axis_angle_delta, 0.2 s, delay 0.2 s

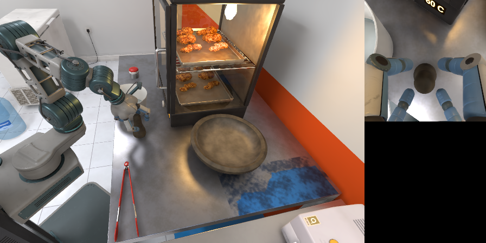R 402 -201 98, 38 -7 -92, -77 -57 -28, 64, tips 0 -41 157, 42 0 157, 0 42 157, -42 0 157. Camera -7 -674 670, 62 37 -69, 54 -84 4

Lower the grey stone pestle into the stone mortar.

position: 0.0 0.0 -0.1; rotation: -0.90 0.11 -0.43 0.3; gripper: 4.9; thumb: 0.0 0.8 0.0; index: -0.8 0.0 0.0; middle: 0.0 -0.8 0.0; ring: 0.8 0.0 0.0
